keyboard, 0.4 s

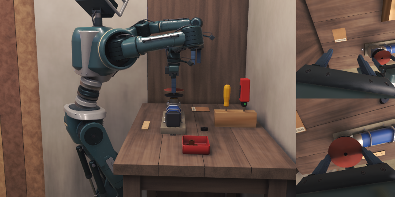R 129 290 1812, 0 100 1, -8 1 -100, 93. L 264 170 2002, 1 100 -1, -45 0 -89, 78. Base. Camera 448, 0 18 98, 100 0 0

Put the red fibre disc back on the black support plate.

R> f3 x6
